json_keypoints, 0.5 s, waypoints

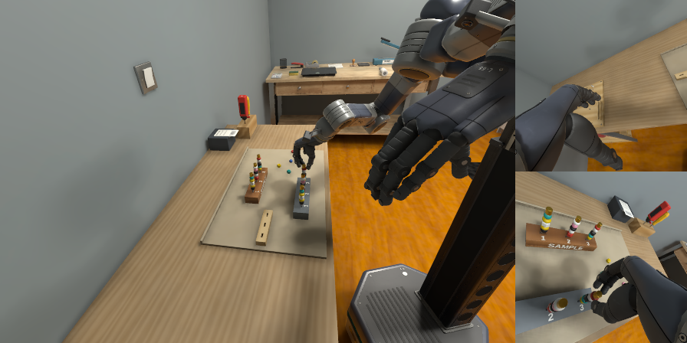R 424 -272 921, -1 0 -100, 50 -87 -1, 17, tips 14 30 124, 24 64 126, 6 62 125, -10 41 59, -22 41 53. L 443 230 1207, 0 0 -100, -100 0 0, 96, tips 15 12 123, 21 -106 124, 4 -106 125, -13 -107 122, -28 -104 102. Base. Camera 669 457 1402, -9 -83 -55, -98 15 -8
{"right": {"points": [425.3, -272.8, 1041.0, 414.3, -256.1, 921.2, 433.0, -288.5, 920.8], "thumb": [13.7, 30.4, 124.5], "index": [24.3, 63.9, 125.8], "middle": [5.8, 61.7, 125.1], "ring": [-9.9, 40.7, 58.9], "little": [-22.1, 40.6, 53.1]}, "left": {"points": [442.9, 229.6, 1326.6, 384.7, 229.8, 1206.7, 500.7, 229.8, 1206.5], "thumb": [15.1, 12.0, 123.1], "index": [21.1, -105.7, 124.2], "middle": [4.0, -106.2, 125.3], "ring": [-12.5, -106.9, 121.5], "little": [-28.1, -104.4, 102.2]}, "base": [0.0, 0.0, 0.000]}

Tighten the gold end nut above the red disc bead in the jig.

{"right": {"points": [423.3, -273.8, 1040.5, 410.3, -260.0, 920.5, 436.5, -288.2, 920.5], "thumb": [14.5, 30.3, 124.5], "index": [24.3, 64.5, 125.9], "middle": [5.8, 63.5, 125.5], "ring": [-9.9, 40.4, 63.7], "little": [-21.4, 39.3, 58.8]}, "left": {"points": [443.3, 229.6, 1326.6, 384.9, 229.8, 1206.7, 500.9, 229.8, 1206.4]}}
